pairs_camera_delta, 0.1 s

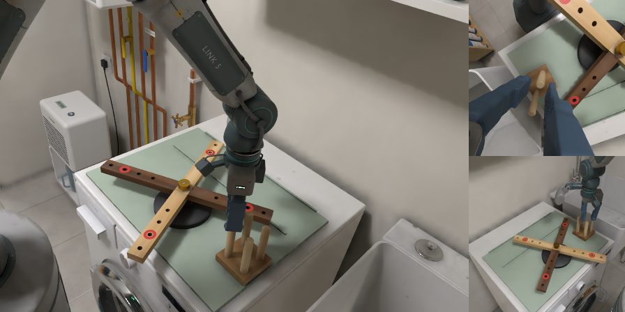R 0 117 786, -10 79 60, 2 -60 80, 30. Camera 716, 10 -79 -60

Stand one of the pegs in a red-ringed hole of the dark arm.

position x=-1 y=+8 z=+7
